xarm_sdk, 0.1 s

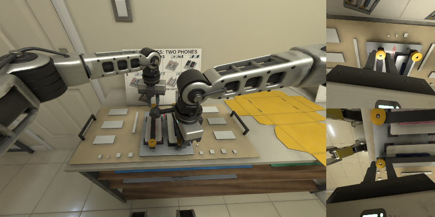R 327 -71 901, 0 0 -100, 98 19 0, 26. L 523 30 901, 0 -1 -100, -16 -99 1, 26. Base. Camera 124 -3 1230, 75 -2 -66, -3 -100 0
right.set_servo_cartesian([327.0, -71.5, 900.9, 180.0, -0.1, 101.0])
right.set_gripper_position(202)
left.set_servo_cartesian([523.5, 30.3, 901.4, 179.6, -0.3, -9.0])
left.set_gripper_position(203)
base.move(0.0, 0.0, 0.0)

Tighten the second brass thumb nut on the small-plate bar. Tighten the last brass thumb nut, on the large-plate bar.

right.set_servo_cartesian([327.9, -71.5, 900.9, 180.0, -0.1, 101.0])
right.set_gripper_position(279)
left.set_servo_cartesian([523.7, 30.3, 901.5, 179.6, -0.3, -9.4])
left.set_gripper_position(280)
base.move(-0.1, 0.0, 0.0)
